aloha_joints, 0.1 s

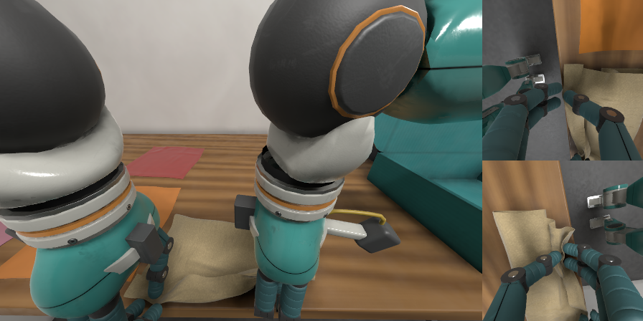R joints 74 36 -78 122 66 -88 -70, 310 -40 836, 6 0 -100, -98 17 -6, 2, tips 0 -10 144, 12 9 146, -12 9 146. L joints 87 49 -97 131 -112 70 95, 291 109 833, 5 0 -100, 99 -16 5, 2, tips 0 10 144, 12 -9 146, -12 -10 146. Torso joints 483. Base. Head 0 28. Camera 199 0 1066, 88 0 -47, 0 -100 0
[1.525, 0.862, -1.701, 2.293, -1.953, 1.229, 1.658, 0.02, 0.000, 0.010, 0.144, 0.012, -0.009, 0.146, -0.012, -0.010, 0.146, 1.289, 0.633, -1.364, 2.124, 1.144, -1.541, -1.226, 0.02, 0.000, -0.010, 0.144, 0.012, 0.009, 0.146, -0.012, 0.009, 0.146, 0.483, 0.000, 0.000, 0.000, 0.001, 0.488]

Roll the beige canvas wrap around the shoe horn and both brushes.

[1.522, 0.864, -1.702, 2.303, -1.959, 1.232, 1.667, 0.17, 0.000, 0.020, 0.145, 0.012, -0.019, 0.147, -0.012, -0.019, 0.147, 1.288, 0.629, -1.366, 2.131, 1.142, -1.544, -1.216, 0.17, 0.000, -0.019, 0.145, 0.012, 0.019, 0.147, -0.012, 0.018, 0.147, 0.483, 0.000, 0.000, 0.000, 0.001, 0.489]
